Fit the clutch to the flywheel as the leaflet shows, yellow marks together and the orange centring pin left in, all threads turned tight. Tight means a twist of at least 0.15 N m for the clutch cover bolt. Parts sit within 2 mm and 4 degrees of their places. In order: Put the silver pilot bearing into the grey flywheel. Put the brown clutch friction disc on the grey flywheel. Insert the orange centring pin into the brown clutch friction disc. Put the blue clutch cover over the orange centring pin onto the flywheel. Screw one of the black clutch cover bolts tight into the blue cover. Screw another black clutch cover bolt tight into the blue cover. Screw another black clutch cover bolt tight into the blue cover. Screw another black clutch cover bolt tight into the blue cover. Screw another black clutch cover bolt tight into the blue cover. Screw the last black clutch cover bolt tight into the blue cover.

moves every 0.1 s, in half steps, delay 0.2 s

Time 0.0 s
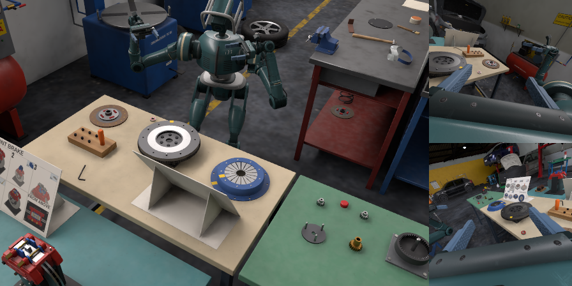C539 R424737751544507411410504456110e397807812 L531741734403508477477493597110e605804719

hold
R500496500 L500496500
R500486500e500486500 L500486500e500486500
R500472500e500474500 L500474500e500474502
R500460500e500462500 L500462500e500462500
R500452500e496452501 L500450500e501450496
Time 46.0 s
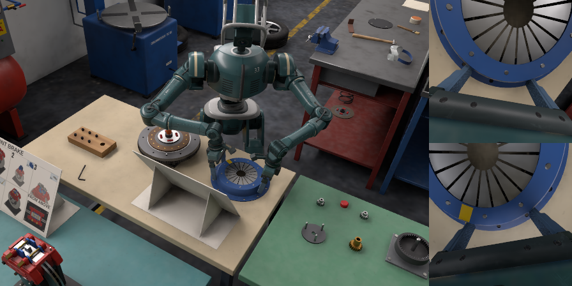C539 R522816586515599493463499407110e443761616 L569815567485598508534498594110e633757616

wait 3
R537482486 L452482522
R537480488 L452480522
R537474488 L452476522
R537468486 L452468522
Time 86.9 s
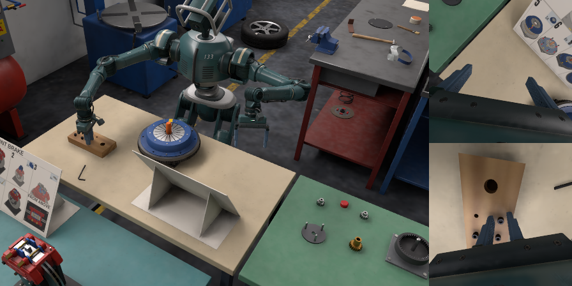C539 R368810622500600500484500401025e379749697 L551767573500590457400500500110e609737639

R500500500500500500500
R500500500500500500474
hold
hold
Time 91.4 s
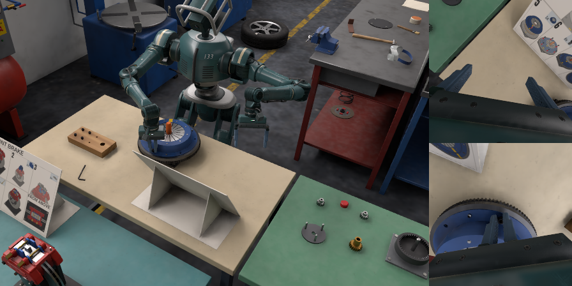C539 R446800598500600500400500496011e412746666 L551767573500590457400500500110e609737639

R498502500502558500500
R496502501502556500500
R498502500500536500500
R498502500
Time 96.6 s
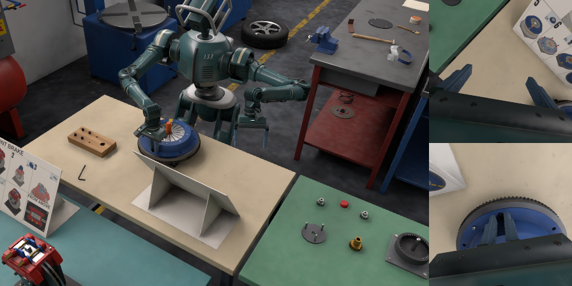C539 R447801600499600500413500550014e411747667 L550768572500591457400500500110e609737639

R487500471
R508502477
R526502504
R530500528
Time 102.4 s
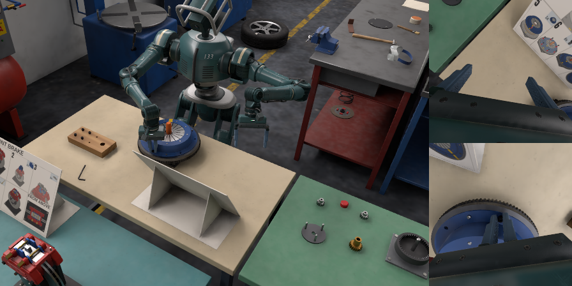C539 R446800598500600501400500498011e412745666 L551767573500590457400500500110e609737639

R498500500500540500500
R500500500500498500500
hold
hold
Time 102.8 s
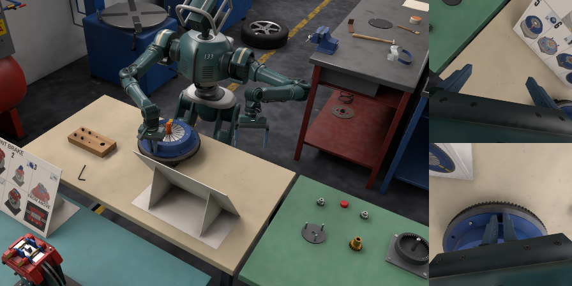C539 R446800598500600501403500523011e412746666 L551767573500590457400500500110e609737639

hold
hold
R500500500500500500515
hold
hold
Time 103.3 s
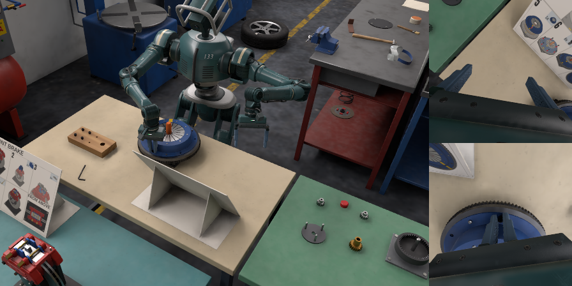C539 R446800598500600501401500515011e412746666 L551767573500590457400500500110e609737639

hold
hold
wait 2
R489484506500496500500
R471462515500488500500
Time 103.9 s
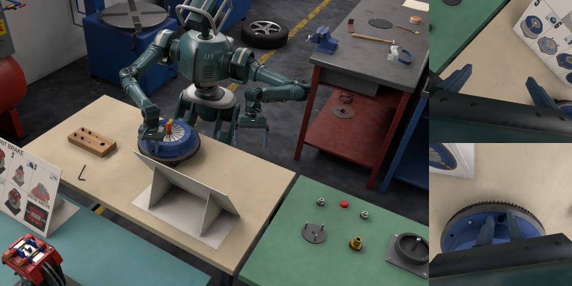C539 R446800598500600501401500515026e412745666 L551767573500590457400500500110e609737639

R445460527500478500500
R420480539500468500500
R407494545500462500500
R405500546500460500500
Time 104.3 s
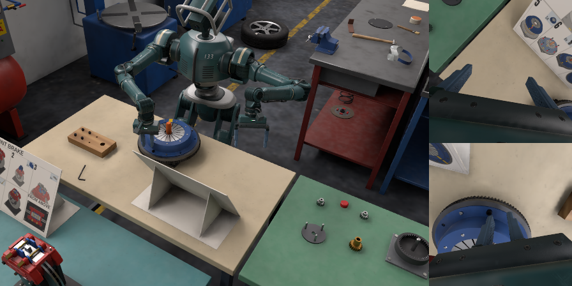C539 R438794602500600500400500504026e406743669 L551767573500590457400500500110e609737639

R409500547500462500500
R407500547500462500500
R405500546500462500500
R405502546500460500500
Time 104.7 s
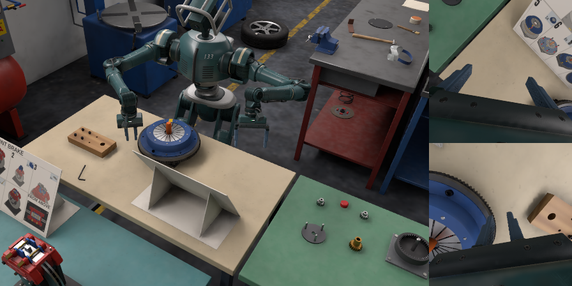C539 R418794612500600500403500476026e391743681 L551767573500590457400500500110e609737639

R407500547500460500500
R405500546502460500500
R405500546502462500500
R407500547500462500500
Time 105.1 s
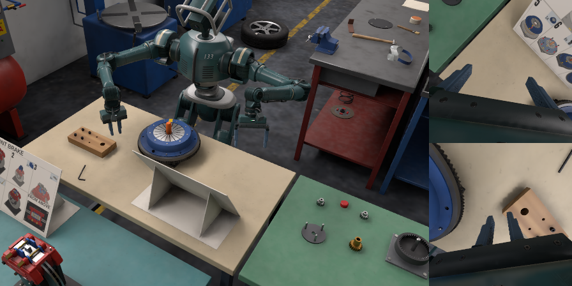C539 R398794622500600500414500449026e380743694 L551767573500590457400500500110e609737639

R407500547500462500500
R405502546500460502500
R416516542500464502500
R422534537500468500500
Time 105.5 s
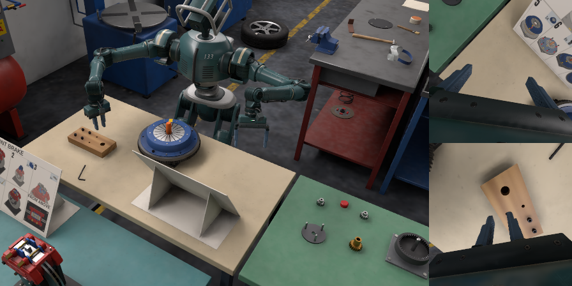C539 R378794631500600500431500427026e374742706 L551767573500590457400500500110e609737639

R449546526500478500500
R478546510
R495534503
hold
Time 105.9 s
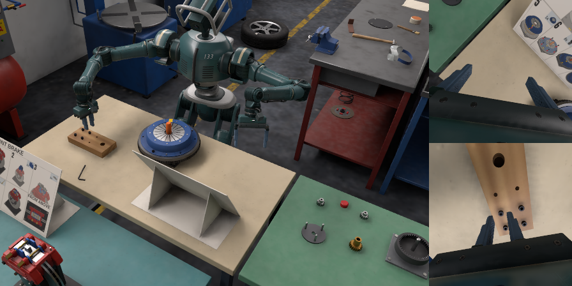C539 R365801638501600499447500415026e371744714 L550767573500590457400500500110e609737639

hold
hold
hold
R500512498502498500500
R500524500
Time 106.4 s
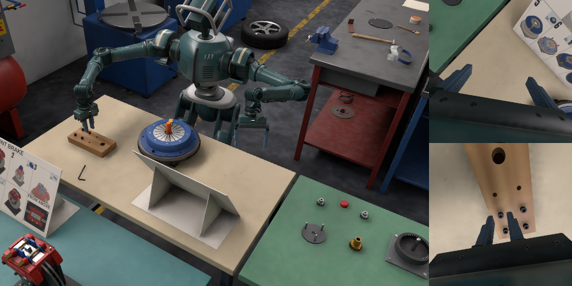C539 R364804638500600499447500415026e371746714 L551767573500590457400500500110e609737639

R502528500
R500520500
R500510500
hold
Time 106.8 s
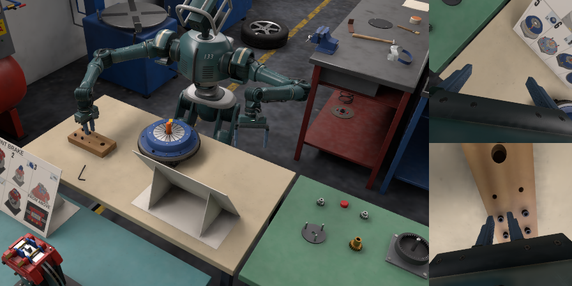C539 R364809638500600500448500415026e372747713 L551767573500590457400500500110e609737639

hold
R500500500
R500500500500500500474
hold
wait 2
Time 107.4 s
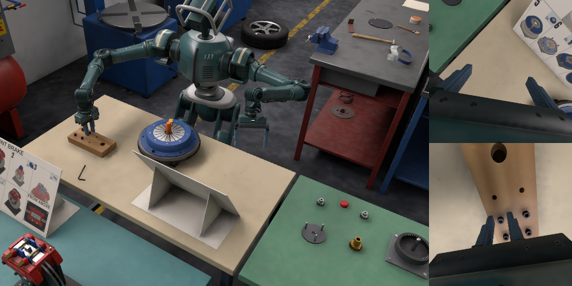C539 R364810638500600500448500415024e372747713 L551767573500590457400500500110e609737639

hold
hold
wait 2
R500466500
R500428500
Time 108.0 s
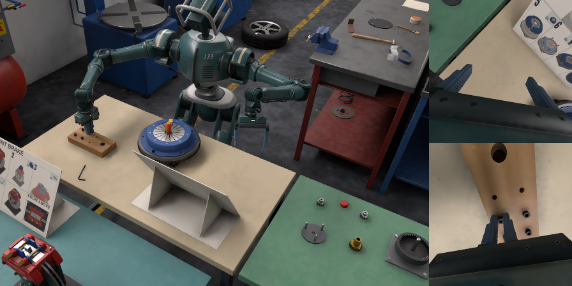C539 R364810638500600500448500415012e372747713 L551767573500590457400500500110e609737639

R502400500
R508396501500498500500
R536410502500492500500
R568436506500482500500
